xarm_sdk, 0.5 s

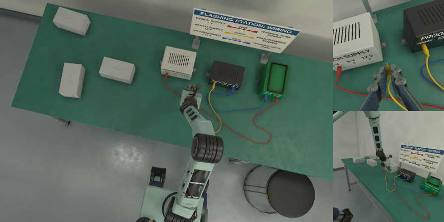R 632 44 829, 62 0 -79, 0 -100 -1, 10. Base. Camera 180 86 2317, 20 4 -98, 21 -98 0
arm.set_servo_cartesian([632.3, 43.9, 828.6, -179.6, -38.0, -0.4])
arm.set_gripper_position(64)
base.move(0.0, 0.0, 0.0)

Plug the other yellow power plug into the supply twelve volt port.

arm.set_servo_cartesian([641.5, 84.3, 816.1, -179.6, -38.0, -0.4])
arm.set_gripper_position(0)
